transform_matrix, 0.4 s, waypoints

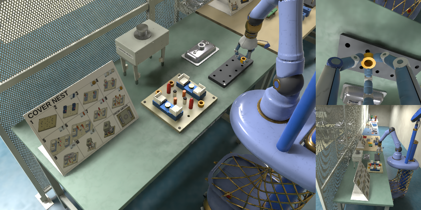R 365 -221 68, 0 0 -100, 18 98 0, 23, tips 0 -19 146, 17 10 146, -17 10 146. Base. Camera -167 977 1146, 45 -47 -76, -72 -70 0
matrix: -0.984 0.179 0.004 0.365 0.179 0.984 0.004 -0.221 -0.004 0.005 -1.000 0.068; gripper: 0.023; thumb: 0.000 -0.019 0.146; index: 0.017 0.010 0.146; middle: -0.017 0.010 0.146
base: 0.000 0.000 0.000

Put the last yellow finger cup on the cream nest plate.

matrix: -1.000 0.006 -0.001 0.363 0.006 1.000 0.001 -0.167 0.001 0.001 -1.000 0.143; gripper: 0.008; thumb: 0.000 0.000 0.137; index: -0.005 -0.003 0.132; middle: 0.006 -0.004 0.132
